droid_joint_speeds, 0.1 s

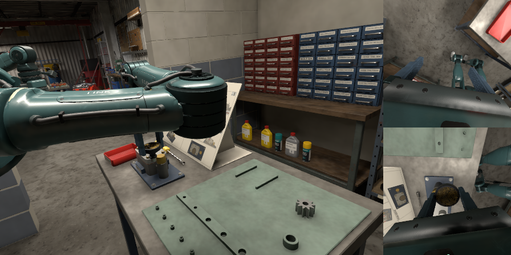R joints 84 48 -80 116 -91 97 -15, 404 -178 128, 0 0 -100, -99 13 0, 54. L joints 98 77 -77 125 104 -106 50, 337 319 214, 0 0 -100, 0 -100 0, 110. Torso joints 410. Base. Camera 11 -631 376, 75 57 -33, 58 -81 -10

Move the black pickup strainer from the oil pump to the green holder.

[-0.22, 0.71, -0.13, 0.41, -0.18, -0.33, 0.22, 0.60, 0.00, 0.01, 0.00, 0.01, 0.00, 0.00, 0.00, 0.00, 0.002, 0.000, 0.000, 0.00]
